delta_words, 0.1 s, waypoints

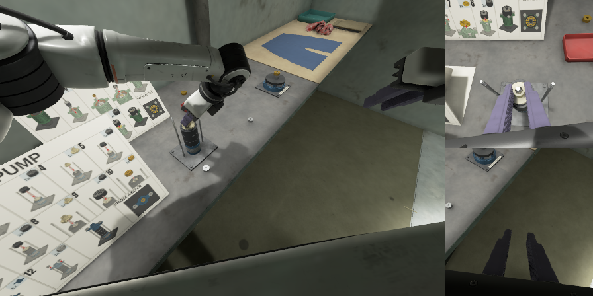R 386 247 331, 14 82 55, 97 1 -26, 28. L -112 358 395, -51 81 30, 51 0 86, 21. Base. Camera 529, 0 79 61, 100 0 0

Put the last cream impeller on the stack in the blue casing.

R right 0 ccw 1 L down 2 tipaway 0 open 7 B500500500
